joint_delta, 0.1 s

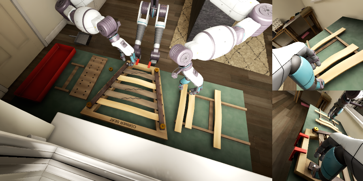R joints 78 52 -56 127 71 -66 -4, 565 -79 93, 1 0 -100, 36 93 0, 35, tips 21 31 153, 33 86 155, 9 85 154. L joints 116 51 -95 108 59 -111 138, 710 323 113, 0 0 -100, -12 -99 0, 42, tips 21 -27 154, 34 -89 154, 9 -89 154. Torso joints 371. Base. Camera 1154 88 789, -47 -7 -88, -21 98 3

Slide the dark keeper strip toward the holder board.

R499500499499500501500501t500500500i501500500m500500500 L493497463478495535524499t500500500i500500500m500499500 B500500500
